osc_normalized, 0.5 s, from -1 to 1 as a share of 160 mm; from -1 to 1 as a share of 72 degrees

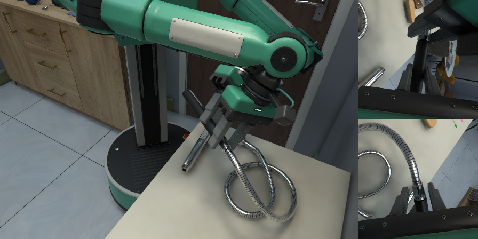R 695 53 187, 2 -43 -90, 8 -90 43, 38. L 623 47 185, 49 -71 -51, 2 -58 81, 23. Camera 1063 -138 605, -73 19 -66, 25 97 1

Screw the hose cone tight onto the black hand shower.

[0.000, -0.001, -0.017, 0.526, 0.074, 0.021, 0.30, 0.000, -0.002, 0.000, 0.000, 0.000, 0.000, 1.00]
